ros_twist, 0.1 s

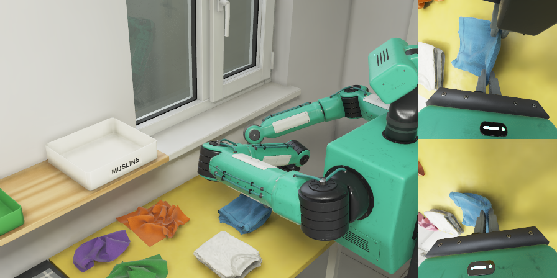R 593 -60 836, -25 34 -91, 10 -92 -37, 7. L 498 -63 835, 18 39 -91, 10 -92 -37, 7. Base. Camera -443 1051 1907, 65 -58 -49, -67 -75 0

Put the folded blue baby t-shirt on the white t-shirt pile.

right_twist: {linear: {x: -0.002, y: 0.037, z: 0.065}, angular: {x: -0.12, y: -0.07, z: -0.01}}
right_gripper: {position: 0.006}
left_twist: {linear: {x: -0.002, y: 0.032, z: 0.071}, angular: {x: -0.10, y: -0.06, z: 0.00}}
left_gripper: {position: 0.005}
cmd_vel: {linear: {x: 0.000, y: 0.000}, angular: {z: 0.00}}
